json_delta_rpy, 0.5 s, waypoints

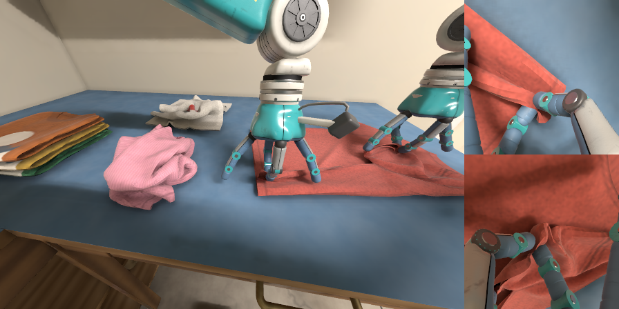R 498 -325 33, -16 -2 -99, -98 -11 16, 0, tips 0 -17 121, 87 0 116, 0 -3 122, -80 0 120. L 367 -25 31, -26 -3 -97, -96 -10 26, 0, tips 0 -1 119, 80 0 120, 0 -15 120, -80 0 120. Base. Head 9 37. Camera 163 13 231, 79 12 -61, 15 -99 0

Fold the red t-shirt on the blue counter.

{"right": {"position": {"x": 0.0, "y": -0.1, "z": 0.1}, "grip": 0.33, "thumb": {"thumb_x": 0.0, "thumb_y": -9.8, "thumb_z": 2.8}, "index": {"index_x": 7.2, "index_y": 0.0, "index_z": -6.2}, "middle": {"middle_x": 0.0, "middle_y": 31.0, "middle_z": 1.0}, "ring": {"ring_x": -17.0, "ring_y": 0.0, "ring_z": -12.6}}, "left": {"position": {"x": 0.1, "y": 0.0, "z": 0.1}, "grip": 0.33, "thumb": {"thumb_x": 0.0, "thumb_y": 29.1, "thumb_z": 4.5}, "index": {"index_x": 13.0, "index_y": 0.0, "index_z": -9.0}, "middle": {"middle_x": 0.0, "middle_y": -11.7, "middle_z": 3.4}, "ring": {"ring_x": -16.8, "ring_y": 0.0, "ring_z": -11.4}}}
